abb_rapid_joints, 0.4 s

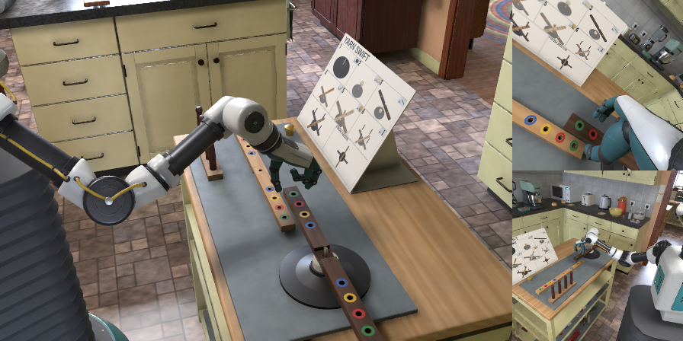R joints 33 40 84 26 -80 20, 555 -522 122, 1 3 -100, 90 -43 0, 50, tips 15 14 124, 24 79 125, 6 80 125, -10 41 66, -21 39 59. Torso joints 317. Base. Camera -157 -1274 841, 52 65 -55, 76 -65 -3
MoveAbsJ [33.1,39.7,84.2,26.2,-79.9,20.0], vmax, fine, tool0;
g_MoveTo 50.5;
Set_thumb [14.7,14.0,124.3];
Set_index [24.1,79.4,125.4];
Set_middle [6.1,79.6,125.3];
Set_ring [-9.7,40.6,66.0];
Set_little [-21.5,39.2,59.3];
Set_torso [316.9];
Set_base [0.0,0.0,0.0];

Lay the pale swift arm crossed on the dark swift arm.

MoveAbsJ [35.3,22.6,85.3,8.2,-83.0,20.9], vmax, fine, tool0;
g_MoveTo 50.3;
Set_thumb [14.7,14.3,124.3];
Set_index [24.1,79.3,125.4];
Set_middle [6.0,79.4,125.3];
Set_little [-21.3,39.3,59.3];
